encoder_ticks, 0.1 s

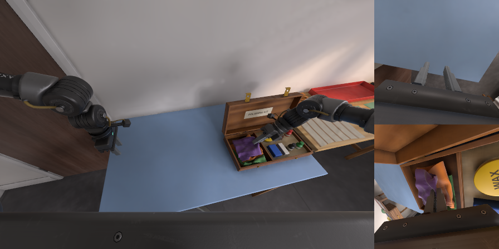R joints 85 59 -111 89 -54 29 111, 470 -371 59, -11 53 -84, 17 -82 -54, 3. L joints 113 45 -126 135 -65 -2 96, 385 302 152, 0 0 -100, -98 -20 0, 36. Torso joints 738. Base. Head 0 52. Camera 126 0 647, 62 0 -78, 0 -100 0
3010,2723,787,3058,1439,2378,3306,3,3331,2560,613,3587,1310,2024,3144,36,738,0,0,2048,2047,2636

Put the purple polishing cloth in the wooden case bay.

3005,2717,769,3027,1459,2415,3289,0,3331,2560,613,3586,1310,2024,3144,36,738,0,0,2048,2048,2635
